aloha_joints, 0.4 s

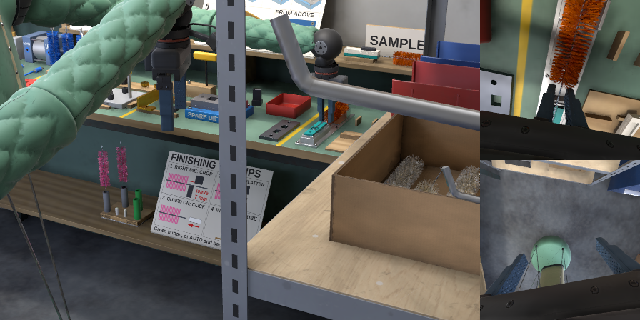R joints 72 58 -57 129 -86 110 -111, 586 -259 304, 0 0 -100, 0 -100 0, 110. L joints 61 56 -65 81 74 -85 90, 858 521 31, 3 -1 -100, 93 -36 3, 16. Torso joints 678. Base. Camera 839 -1480 726, -10 92 -38, 99 11 -1
[1.067, 0.980, -1.137, 1.411, 1.299, -1.492, 1.578, 0.15, 1.259, 1.012, -0.987, 2.256, -1.505, 1.917, -1.935, 1.00, 0.678, 0.000, 0.000, 0.000]

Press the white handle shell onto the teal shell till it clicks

[1.131, 0.900, -1.131, 1.359, 1.289, -1.585, 1.597, 0.42, 1.259, 1.012, -0.988, 2.255, -1.505, 1.916, -1.936, 1.00, 0.678, 0.000, 0.000, -0.001]
